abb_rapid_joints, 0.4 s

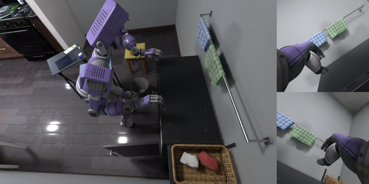R joints 1 9 10 137 -4 -2 17, 451 -239 963, 94 0 -34, 34 -1 94, 38, tips 15 20 125, 21 73 125, 4 73 125, -13 74 122. L joints 37 77 -51 135 -57 -49 114, 465 211 905, 76 -17 -63, -61 14 -78, 38, tips 15 -20 124, 21 -73 125, 4 -73 125, -12 -74 122. Torso joints 384. Base. Camera 439 -645 1750, -15 52 -84, 99 4 -15
T_ROB_R: MoveAbsJ [0.9,9.3,9.7,137.2,-3.6,-1.9,17.5], vmax, fine, tool0;
T_ROB_R: g_MoveTo 38.0;
T_ROB_R: Set_thumb [15.2,20.3,124.7];
T_ROB_R: Set_index [21.1,73.3,125.2];
T_ROB_R: Set_middle [4.0,73.3,125.2];
T_ROB_R: Set_ring [-12.6,74.1,121.9];
T_ROB_L: MoveAbsJ [36.5,77.3,-51.3,135.5,-57.2,-48.9,113.6], vmax, fine, tool0;
T_ROB_L: g_MoveTo 37.9;
T_ROB_L: Set_thumb [14.9,-20.2,124.3];
T_ROB_L: Set_index [20.9,-73.3,125.0];
T_ROB_L: Set_middle [3.8,-73.1,125.3];
T_ROB_L: Set_ring [-12.3,-73.8,121.7];
Set_torso [384.1];
Set_base [0.0,0.0,0.0];

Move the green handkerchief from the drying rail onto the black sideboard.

T_ROB_R: MoveAbsJ [13.6,11.1,7.3,138.0,-3.7,-12.7,16.9], vmax, fine, tool0;
T_ROB_R: g_MoveTo 38.3;
T_ROB_R: Set_thumb [15.4,20.0,124.7];
T_ROB_R: Set_index [21.0,73.3,125.2];
T_ROB_R: Set_middle [4.0,73.4,125.1];
T_ROB_R: Set_ring [-12.5,74.1,121.9];
T_ROB_L: MoveAbsJ [45.5,64.0,-49.3,133.0,-49.2,-50.2,98.5], vmax, fine, tool0;
T_ROB_L: g_MoveTo 37.7;
T_ROB_L: Set_thumb [15.0,-20.7,124.3];
T_ROB_L: Set_middle [3.8,-73.1,125.2];
T_ROB_L: Set_ring [-12.3,-73.0,121.9];
Set_base [0.1,-0.1,0.0];
